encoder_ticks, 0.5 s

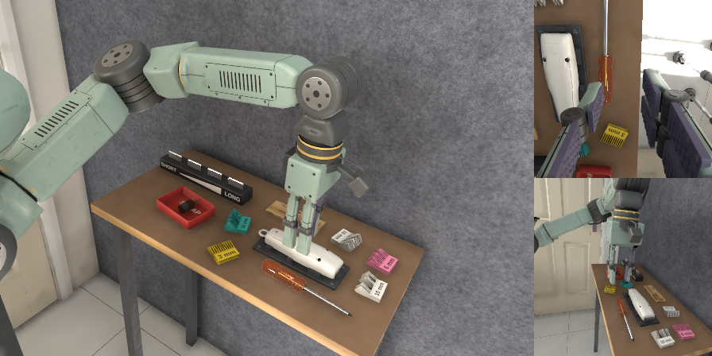R joints 17 116 78 92 63 100 -2, 406 -462 960, 0 0 -100, -93 38 0, 35. Torso joints 543. Camera -137 -468 1406, 83 12 -55, 20 -98 9
2244,3368,2933,3090,2767,3185,2025,35,543

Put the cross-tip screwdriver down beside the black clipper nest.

done
